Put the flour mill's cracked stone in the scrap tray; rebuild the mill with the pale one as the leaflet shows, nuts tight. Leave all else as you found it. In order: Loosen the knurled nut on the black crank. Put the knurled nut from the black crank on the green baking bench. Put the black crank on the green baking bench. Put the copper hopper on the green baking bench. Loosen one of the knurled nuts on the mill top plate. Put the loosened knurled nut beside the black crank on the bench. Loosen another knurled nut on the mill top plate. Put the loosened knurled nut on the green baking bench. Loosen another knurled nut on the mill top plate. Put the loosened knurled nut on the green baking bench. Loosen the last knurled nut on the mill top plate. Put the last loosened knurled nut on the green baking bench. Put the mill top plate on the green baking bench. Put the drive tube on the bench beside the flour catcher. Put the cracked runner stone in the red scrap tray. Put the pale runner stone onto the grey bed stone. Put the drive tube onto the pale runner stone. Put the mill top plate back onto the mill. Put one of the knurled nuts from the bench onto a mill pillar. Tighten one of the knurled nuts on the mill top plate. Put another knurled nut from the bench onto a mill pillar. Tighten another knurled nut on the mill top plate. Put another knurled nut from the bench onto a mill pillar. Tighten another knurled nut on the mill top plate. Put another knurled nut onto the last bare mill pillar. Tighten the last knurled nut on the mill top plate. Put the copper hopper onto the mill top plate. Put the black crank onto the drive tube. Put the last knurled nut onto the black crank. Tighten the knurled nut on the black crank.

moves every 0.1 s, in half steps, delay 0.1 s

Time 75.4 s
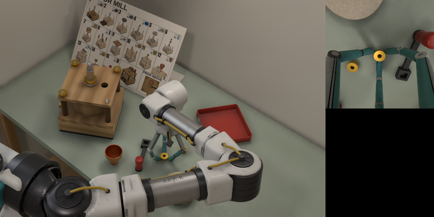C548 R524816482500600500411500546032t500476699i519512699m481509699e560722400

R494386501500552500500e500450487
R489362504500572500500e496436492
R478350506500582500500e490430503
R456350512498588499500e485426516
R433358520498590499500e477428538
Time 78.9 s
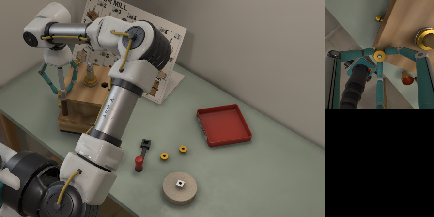C548 R439775509500600500597500474025t500480698i516509698m485509698e502672449

Rt500506499i492495498m507496498
R497498500500492500500m508496498
R497498500500450500500t500507498
R497498500500402500500i491494497m509495497e526538512
R498498499500368500500i491493497m510496497
R497498498501356498500i492492497m511496497
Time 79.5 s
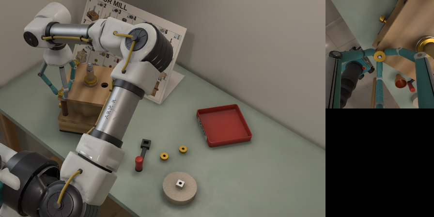C548 R439775510500600500600500499023t500482698i515510698m484508698e504675450

R497498498501352498500t500508498i490492496m512495496e526550515
R498498499500350500500t500509497i488491495m513494495
R497498500500350500500t500510497i487491494m513493495e522546511
R496498499500350500500
R497498498500350500500i487491495
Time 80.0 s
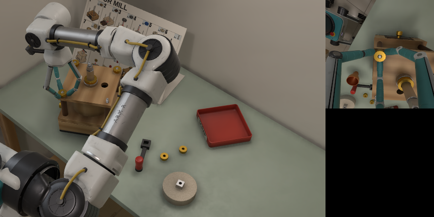C548 R439775510500600500546500589022t500482698i516509698m486509698e510686453

R497498498500350500500e517542510
R497498498500350500500
R497498498501350498500
R497498498501350498500e508538509
R497498498500350500500
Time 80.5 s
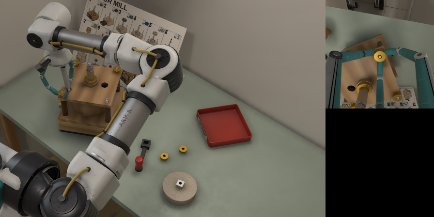C548 R439775510499600500440499580022t500482698i515509698m485509698e513695455

R498498499498352499500e505530506
R498498499498352499500
R498498499501350498500
R498498499501350498500e504528505
R498498499500350500500
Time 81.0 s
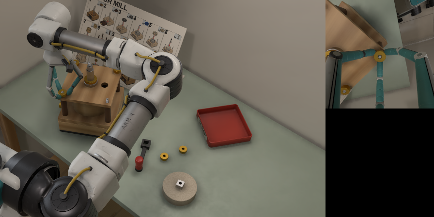C548 R439775510500600500402500481022t500482698i515509698m485509698e514702457

R498498499500350500500
R498498499500350500500e501528506
R498498499501350498500
R498498499501350498500
R498498499500350500500e499522504
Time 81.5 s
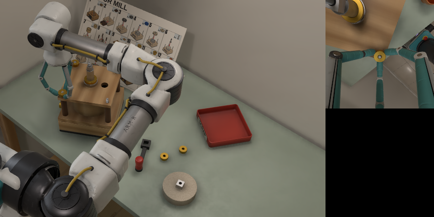C548 R439775509500600500474500403022t500482698i515509698m485509698e515708458

R498498499500350500500
R498498499500360500500i488490495m515494495
R498498499500400500500
hold
R498498499500482500500
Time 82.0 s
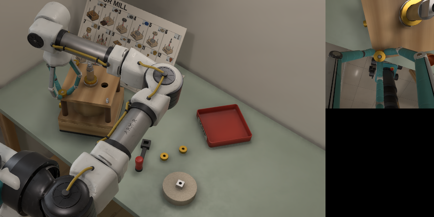C548 R439775509500600500570500429022t500482698i515508698m485509698e515713459

hold
hold
hold
Rt500505499i493496498m507497498
R497498500500506500500t500501500i499500500m500500501
R497498500500548500500t500499500i501500500m499501500e502488497
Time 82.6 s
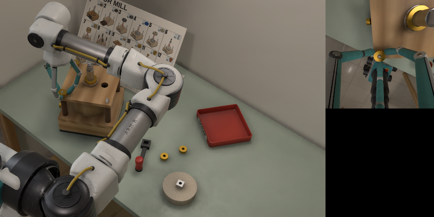C548 R439775509500600500576500434023t500481698i516508698m485509698e515713459

R497498500500596500500i501500500
R498498499501630498500
R497498498501644498500e500480497
R497498498500648500500
R496498499500650500500m501498500e502476494
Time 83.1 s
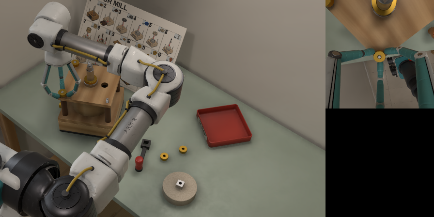C548 R439775509500600500508500400026t500480698i517509698m484511698e515710458

R497498500500650500500
R497498500500650500500
R496500499500650500500m501498499e498476496
R498498499500650500500
R498498499500648500500e498468493
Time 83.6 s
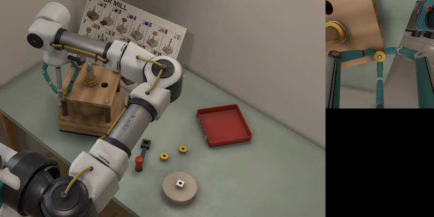C548 R439775509500600500414500450026t500480698i517509698m484510698e514705457

R498498499500648500500m502498499
R498498499500650500500
R497498500500650500500e495470494
R497498500500650500500
R497498498500650500500e493464492
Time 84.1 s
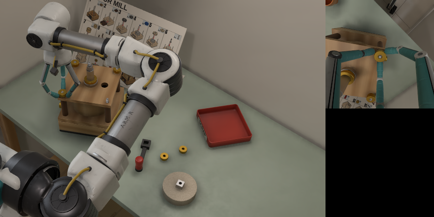C548 R439775510500600500417500556026t500480698i518509699m484510698e513698456

R498498499500650500500i498501499
R498498499499650502500e490460490
R498498499500648500500
R497498498500648500500m502499500
R497500498500650500500i499499500e484462491
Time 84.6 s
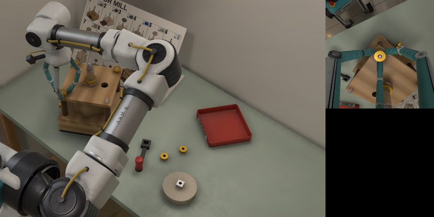C548 R439774509500600500514500599026t500480698i518510698m484510698e511689454

R497500500500642500500t500499501i502502501m497501501
R497496500500602500500t500502501i503502501m496501501
R498496499500546500500t500500501i498499500m501499500
R498498499502470501500t500506498i490494497m510494497e507508500
R498500499500408500500t500511496i483490495m517490495
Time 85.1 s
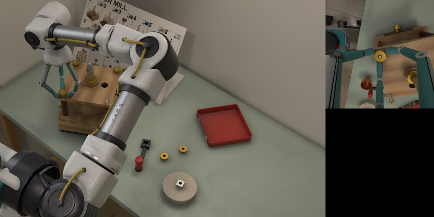C548 R439775509500600499578500563027t500481699i518510699m483510698e508682452

R496498499500370500500t500512496i484491495m515491495
R496498499500354500500i485490495e519548512
R498498499500352500500i486490495m515493495
R498498499500350500500i487489495m516493495e516542509
R498498499500350500500
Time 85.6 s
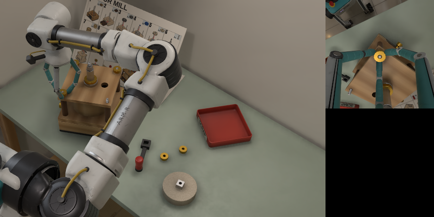C548 R439775509500600500492500600022t500483698i515510698m485508698e511690454

R497498498500350500500e510534507
R497498498500350500500
R497498498501350498500
R497498498500350500500e507536508
R498498499500350500500
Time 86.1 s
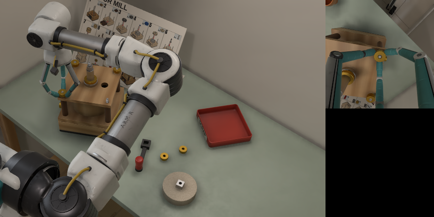C548 R439774510500600500407500536022t500483698i515509699m485508698e514698456

R498498499500350500500
R498498499501352498500t500510497i487489494m517493494e502532507
R498498499501352498500
R498498499501350498500e502524504
R498498499500350500500
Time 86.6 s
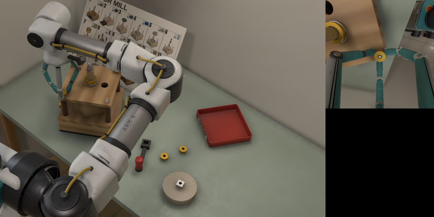C548 R439774510500600500427500432022t500483698i515509698m485508698e515705457

R498498499500350500500e503522502
R498498499500350500500
R498498499501350498500
R498498499501350498500e500520503
R498498499501358498500
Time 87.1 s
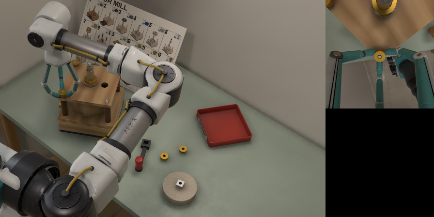C548 R439774509500600500530500405022t500482698i515509698m485508698e515710458

R498498499500400500500
R498498499500448500500
hold
hold
hold
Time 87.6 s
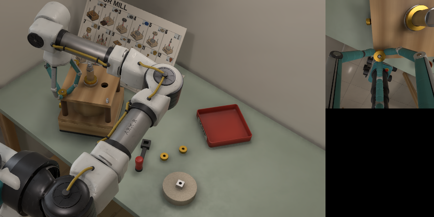C548 R439774509500600500576500435022t500482698i515508698m485508698e515713459

hold
R497498500500498500500t500505499i493495498m508496498
R497498500500506500500t500501500i500500501m500500501
R497498500500548500500t500499500i501500500m499501500
R498500499500596500500t500498500i501501500e502486497
R498500499500630500500i501501499m499500499
R498498499500644500500
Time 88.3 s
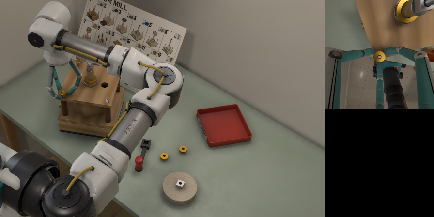C548 R439774509500600500549500413027t500479699i517509699m483510699e515712458

R496498499500648500500e501478496
R496498499500650500500
R496498499500650500500
R498498499498650499500e498476496
R498498499498650499500
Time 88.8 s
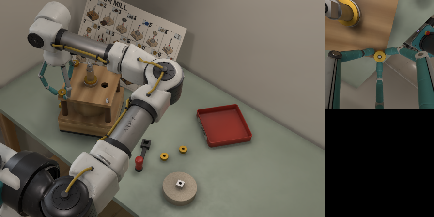C548 R439774509500600500444500417028t500479699i518510698m482510698e515707457

R497498500500650500500
R497498500500650500500e496472495
R498498499500650500500
R498496499500650500500e496464492
R496498499500648500500
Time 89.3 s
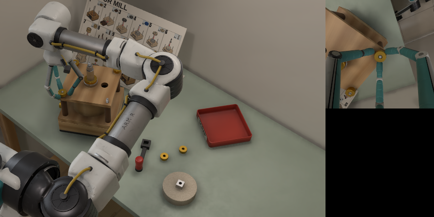C548 R439774509500600500401500515028t500479699i518510698m482510698e514701456

R496498499500648500500
R496500499500650500500e492468494
R498498499500650500500
R498498499500650500500e491460488
R498496499500650500500
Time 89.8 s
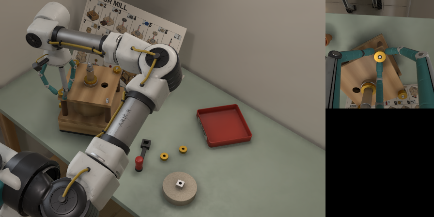C548 R439774509500600500470500595028t500479699i518510698m483509698e512693455

R498498499500650500500t500499500i501501501m499501501
R497498500500650500500e486460489
R497500500500642500500t500501501i500500501m501500501
R497498500500600500500t500503501i497498501m504498501
R497498498500546500500t500504500i496498500m504498500
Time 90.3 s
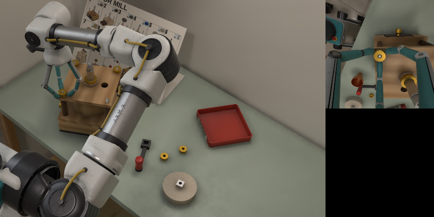C548 R439774509500600500571500571029t500479699i519511699m482510699e509684453

R498498499500470500500t500501500i499499500m501499500e506510502
R498498499500408500500t500505498i494497497m506496497
R497498498500368500500t500509497i489494496m511493496e517540510
R497498500500354500500t500510497i488492495m513494495
R497498500500352500500m513495496e516544509
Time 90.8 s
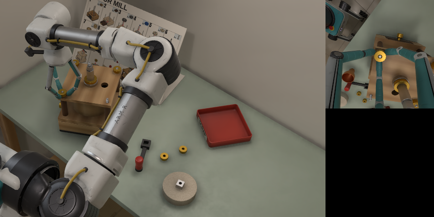C548 R439774509500600500535500594023t500483699i515510699m484508699e510686453

R497498500500352500500t500510497i487490495m515494495
R498498499500350500500t500511496i486489494m517493494e511538508
R497498498500350500500t500512496i485489494m518493494
R497498498500350500500
R496498499500350500500e506538509
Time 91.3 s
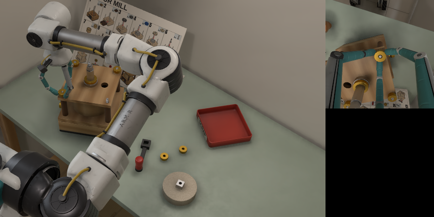C548 R439774509500600500432500573022t500483698i515510699m485508699e513695455

R497498498500350500500i485488494
R497498498500350500500e502528507
R497498498500350500500
R497498498501350498500
R497498498501350498500e504530505
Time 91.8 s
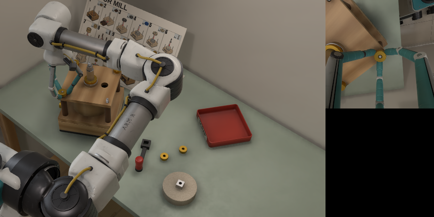C548 R439774510499600500405499470022t500483698i515510699m485508699e514702457

R497498498500350500500
R497498498500350500500e502524504
R498498499500352500500m519493493
R500498497501352498500
R500498497501350498500e499524504
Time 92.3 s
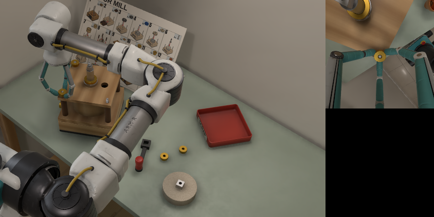C548 R439774510499600500485500401022t500483698i515509699m485508699e515708458

R500498497501350498500
R498498499500358500500
R498498499500400500500e498512503
R500498500500448500500
Rt500507498i490493496m512496496
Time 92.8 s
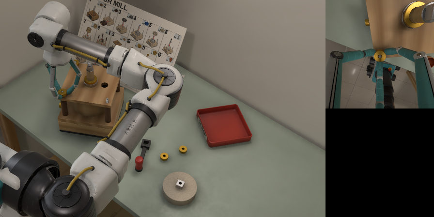C548 R439774509500600500573500432022t500483698i516509699m486508699e514713459

Rt500509498i488492496m514495496
Rt500511497i486491495m516494495
Rt500512496i484490494m518493493
Rt500506498i492495497m509497497
R500498500501498498500t500499500i501500500m499500500
R500498500501524498500m499501500
R498498499500572500500t500498500i502501500m499501500
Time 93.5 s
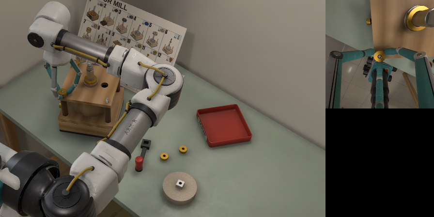C548 R439774509500600500576500435025t500481699i516509699m484508699e515713458

R497498500500616500500t500498500i502501500m499501500e498484499
R497498500500640500500t500498500m499501500
R496498499500648500500i501501500m499501500
R497498498500650500500e501478496
R497498498500650500500
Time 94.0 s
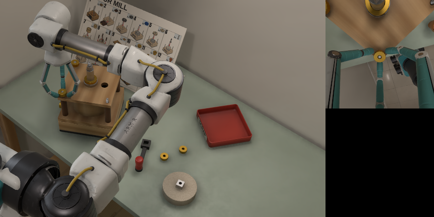C548 R439774509500600500497500400030t500478699i519510699m482511699e515710458

R496498499500650500500i501501500m498501500
R496498499500650500500e498476496
R497500500500648500500t500499500
R497498500500648500500e496470495
R498498499500650500500
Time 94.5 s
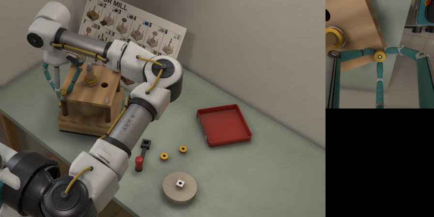C548 R439774510500600500409500459033t500477699i520511699m480512699e514704457

R498498499500650500500e498470493
R497498498500650500500
R496498499500650500500e495470494
R496498499499650502500e492468494
R497498500500650500500
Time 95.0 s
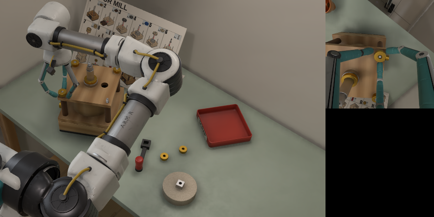C548 R439774509500600500424500565033t500477699i520511699m480512699e513698456

R498498499500648500500
R498498499500648500500e489462492
R498498499500650500500
R498498499500650500500e487456488
R497498500500650500500
